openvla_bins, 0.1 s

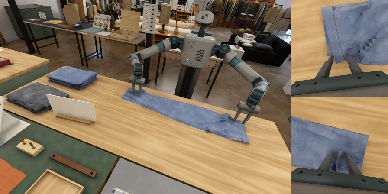R -85 -29 1300, -10 82 56, -94 -27 22, 50. L 742 192 1115, -10 82 57, -93 -28 23, 56. Base. Camera 1617, 8 -79 -61

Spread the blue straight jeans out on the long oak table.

128 128 127 128 129 127 20 128 128 128 129 129 127 32 128 128 128
